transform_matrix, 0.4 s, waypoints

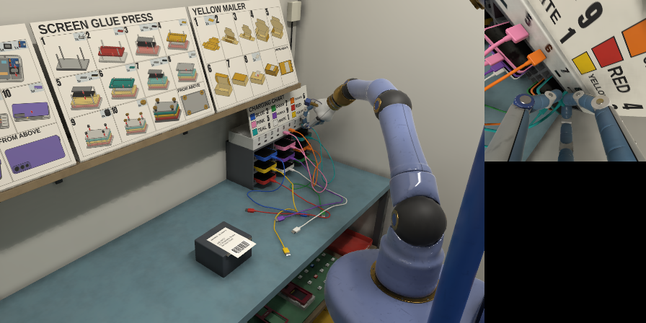R 652 -460 186, 72 0 -69, 30 -91 30, 7, tips 0 -14 145, 4 2 140, -12 10 146. Base. Camera -130 816 759, 59 -67 -45, -75 -66 0
matrix: 0.627 0.298 0.720 0.652 0.425 -0.905 0.004 -0.460 0.653 0.304 -0.694 0.186; gripper: 0.007; thumb: 0.000 -0.014 0.145; index: 0.004 0.002 0.140; middle: -0.012 0.010 0.146
base: 0.000 0.000 0.000

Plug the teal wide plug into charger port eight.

matrix: 0.614 0.292 0.733 0.655 0.422 -0.906 0.008 -0.458 0.667 0.305 -0.680 0.186; gripper: 0.000; thumb: 0.000 -0.004 0.141; index: 0.003 0.002 0.140; middle: -0.001 0.000 0.139
